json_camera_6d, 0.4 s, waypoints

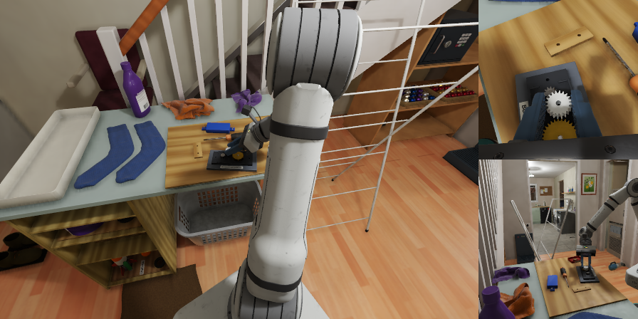R -32 -38 754, -74 35 57, 22 -68 70, 28. Camera 567, 0 -71 -70
{"arm": {"position": [-0.032, -0.038, 0.754], "rotation": [-0.634, -0.641, -0.433, 0.217, -0.685, 0.696], "gripper": 0.028}}

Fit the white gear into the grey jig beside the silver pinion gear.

{"arm": {"position": [-0.033, -0.035, 0.752], "rotation": [-0.638, -0.635, -0.435, 0.205, -0.685, 0.699], "gripper": 0.024}}
